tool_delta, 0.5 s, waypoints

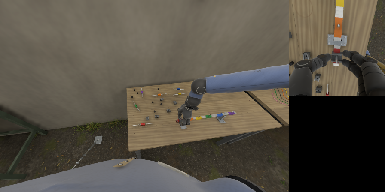R 295 728 358, 0 100 0, 14 0 -99, 32, tips 0 -28 177, 15 26 178, -15 26 178. Base. Camera 832, 0 77 64, 100 0 0

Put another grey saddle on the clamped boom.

R480493474500500500509t500496500i500505500m500506500 B500500501
